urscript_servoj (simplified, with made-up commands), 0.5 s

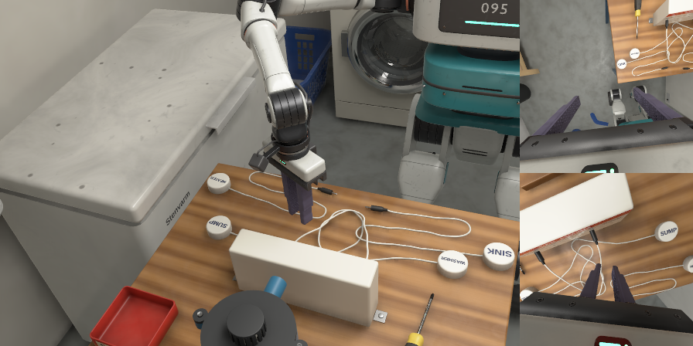R joints 107 43 -117 84 -76 77 -116, 528 -280 95, 0 0 -100, -47 -88 0, 27. L joints 145 39 -115 97 -48 98 -128, 395 195 355, 0 0 -100, 0 -100 0, 128. Torso joints 292. Base. Camera 1218 66 894, -64 -39 -66, -41 90 -14
right: servoj([1.8665, 0.7467, -2.0379, 1.4615, -1.3184, 1.3416, -2.0208])
right: rq_move(202)
left: servoj([2.5270, 0.6737, -2.0022, 1.6990, -0.8384, 1.7091, -2.2264])
left: rq_move(0)
set_torso([0.292])
set_base([0.000, 0.000, 0.0000])

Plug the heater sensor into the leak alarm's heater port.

right: servoj([1.9168, 0.8922, -2.0781, 1.7186, -1.3611, 1.3082, -1.5315])
left: servoj([2.5275, 0.6740, -2.0022, 1.7000, -0.8389, 1.7089, -2.2259])
set_base([0.000, 0.000, 0.0003])
